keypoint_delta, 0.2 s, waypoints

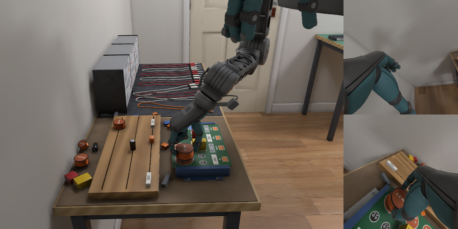R 32 453 668, 0 100 0, -96 0 -27, 30, tips 15 16 124, 15 78 125, 6 45 63, -10 44 56. L 118 55 339, 0 100 0, 90 0 43, 96, tips 15 12 123, 21 -106 124, 4 -106 125, -13 -107 122. Base. Camera 514, 0 45 89, 100 1 0

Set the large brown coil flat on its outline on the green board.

R499502500486501497514501505t501515498i502485498r500500500 L500500500 B500500500
